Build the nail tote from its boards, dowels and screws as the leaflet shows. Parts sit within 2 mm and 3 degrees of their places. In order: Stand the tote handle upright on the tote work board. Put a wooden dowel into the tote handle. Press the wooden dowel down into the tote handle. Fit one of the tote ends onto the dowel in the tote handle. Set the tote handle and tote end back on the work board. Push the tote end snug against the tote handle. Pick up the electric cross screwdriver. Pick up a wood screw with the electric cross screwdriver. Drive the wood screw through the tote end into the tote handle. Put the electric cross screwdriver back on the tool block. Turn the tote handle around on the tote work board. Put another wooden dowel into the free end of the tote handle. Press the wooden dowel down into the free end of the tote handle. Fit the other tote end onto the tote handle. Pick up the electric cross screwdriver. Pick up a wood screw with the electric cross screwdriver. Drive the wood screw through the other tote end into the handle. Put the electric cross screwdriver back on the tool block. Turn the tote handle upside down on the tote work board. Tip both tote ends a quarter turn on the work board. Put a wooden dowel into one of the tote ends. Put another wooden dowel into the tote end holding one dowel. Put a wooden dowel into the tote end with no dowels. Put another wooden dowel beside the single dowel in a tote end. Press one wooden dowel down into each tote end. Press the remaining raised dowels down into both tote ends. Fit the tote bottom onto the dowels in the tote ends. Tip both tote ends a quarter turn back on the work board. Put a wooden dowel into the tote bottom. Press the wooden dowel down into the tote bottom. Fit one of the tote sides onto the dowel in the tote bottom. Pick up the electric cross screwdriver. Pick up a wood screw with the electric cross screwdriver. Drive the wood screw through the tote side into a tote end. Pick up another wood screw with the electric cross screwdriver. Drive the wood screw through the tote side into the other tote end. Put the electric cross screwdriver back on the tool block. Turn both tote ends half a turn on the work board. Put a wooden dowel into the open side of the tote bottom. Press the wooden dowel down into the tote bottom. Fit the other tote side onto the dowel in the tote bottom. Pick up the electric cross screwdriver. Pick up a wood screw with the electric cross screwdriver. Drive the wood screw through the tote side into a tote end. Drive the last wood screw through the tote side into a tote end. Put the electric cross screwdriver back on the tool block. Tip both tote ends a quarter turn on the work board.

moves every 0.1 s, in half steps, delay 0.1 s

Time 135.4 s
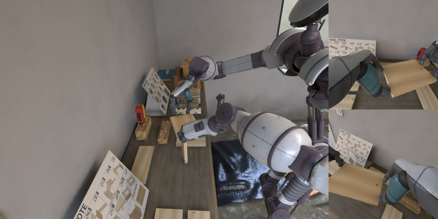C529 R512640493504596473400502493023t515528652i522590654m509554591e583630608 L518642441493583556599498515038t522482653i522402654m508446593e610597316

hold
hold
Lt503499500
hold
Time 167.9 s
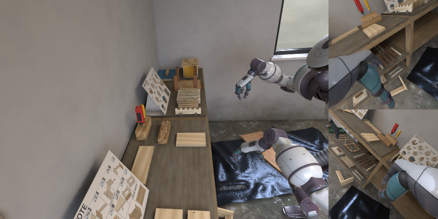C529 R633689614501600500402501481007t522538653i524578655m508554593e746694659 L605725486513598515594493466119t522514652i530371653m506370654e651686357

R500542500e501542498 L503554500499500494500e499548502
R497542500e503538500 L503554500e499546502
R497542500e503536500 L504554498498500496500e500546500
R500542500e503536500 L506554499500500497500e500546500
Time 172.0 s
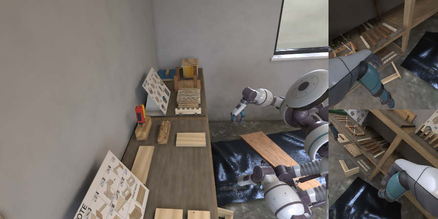C529 R630747614512599499402512481007t522538653i524578655m508554593e743740660 L609789486528595513591477466119t522514652i530371653m506370654e647743357

L483566515502500504500t500487501i500513501m500510500
L478586518501500508500t500489500i500511500m500511500
L474604523501500511500t500489500i500506500m500511500
L472610526501500511500t500494500i500506500m500511500e516550528
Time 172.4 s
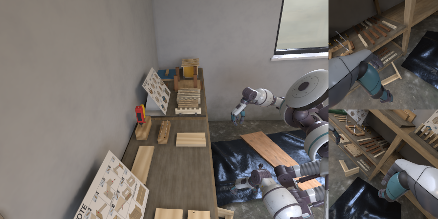C529 R630747614512599498402512481007t522538653i524578655m508554593e743740660 L606800488526595514592479466097t522500653i530385654m506380654e649749360

L473614524502500510500t500495500i500504500m500505500e516548528
L472614521501500511500i500501500m500500501e517548529
L477616520501500511500t500494500i500503500m500500501e523552532
L478616518503498513500t500499500i500501500m500502500e525552533
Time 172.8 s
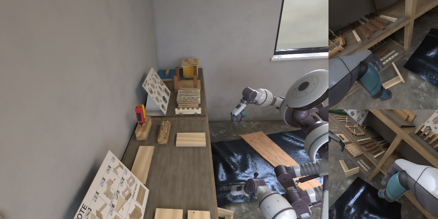C529 R630747614512599499402512481007t522538653i524578655m508554593e743740660 L600822493521597514593485466083t522493653i530390654m506389654e652759366

L481618518503498513500t500498500i500503500m500501499e526552534
L481618518503500513500t500502500i501500500m500503499e525552536
L479618517501500511500m500502500e524550540
L480618515501500511500i500499500e526550544
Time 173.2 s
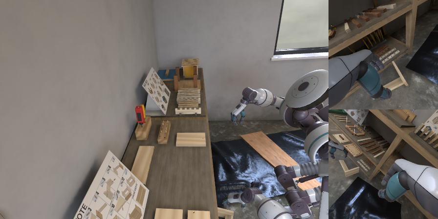C529 R630747614512599499402512481007t522538653i524578655m508554593e743740660 L595846496514598515594492466079t522491653i530392654m506390654e656769373

L481618518503498513500e525550548
L483616517503500513500
L485610516502500510500
L489600514501500508500
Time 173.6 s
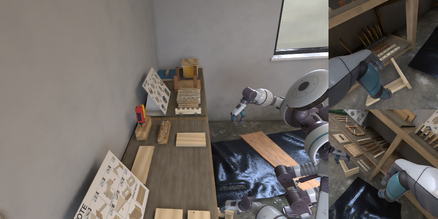C529 R630747614512599499402512481007t522538653i524578655m508554593e743740660 L591869500507598516594499466080t522492653i530392654m506392654e660779383

L494588513e519540546
L498574512e513532541
L499554507e509522530
L501534506e509514520
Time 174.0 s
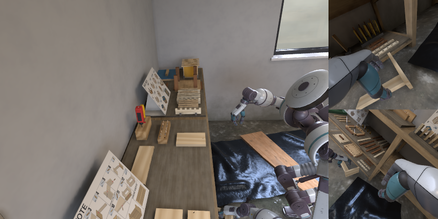C529 R630747614512599499402512481007t522538653i524578655m508554593e743740660 L590887502504599516594502465080t522492653i530392654m506392654e663786392

L500516503e506508512
Le503504505
hold
hold
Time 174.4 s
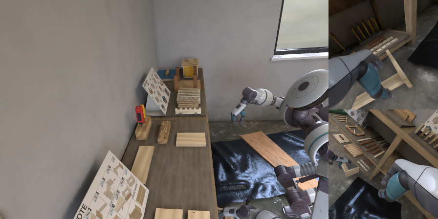C529 R630747614512599499402512481007t522538653i524578655m508554593e743740660 L590892503504599516594502466080t522492653i530392654m506392654e664788395

hold
hold
L500498500
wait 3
L496496502498500496500
L493494502496502489500
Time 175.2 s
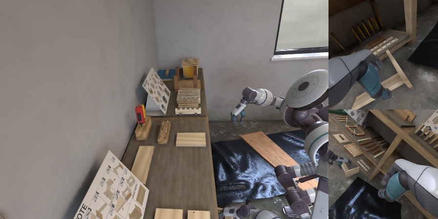C529 R630747614512599498402512481007t522538653i524578655m508554593e743740660 L590891503504599516594502466080t522492653i530392654m506392654e664788394

L486496504492502481500
L485506503489504473500
L481516505488506467500e405474526
L478528505488506464500e402474539
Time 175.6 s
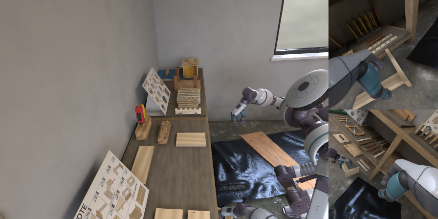C529 R630747614512599499402512481007t522538653i524578655m508554593e743740660 L588891504515598512593490465080t522492653i530392654m506392654e655786396

L479534507488506464500
L481534505488506467500
L488532506492504475500
L495528503494502482500
